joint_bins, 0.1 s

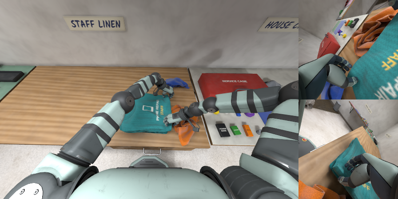R joints 117 44 29 124 11 -9 -110, 360 -134 881, 0 0 -100, 2 100 0, 30, tips 13 18 104, 18 61 105, 3 61 105, -11 61 102. L joints 86 -19 35 24 0 -51 -79, 575 -135 880, 1 0 -100, 3 100 0, 29, tips 12 -18 104, 18 -60 105, 3 -60 105, -11 -61 102. Torso joints 768. Base. Head 0 55. Camera 128 -3 1490, 57 0 -82, 0 -100 0

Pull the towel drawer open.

131 131 131 130 133 126 129 109 128 127 128 128 128 128 128 129 128 128 128 128 134 130 130 136 128 131 129 105 128 128 128 128 127 128 128 127 128 128 127 128 129 128 128 128 128 128
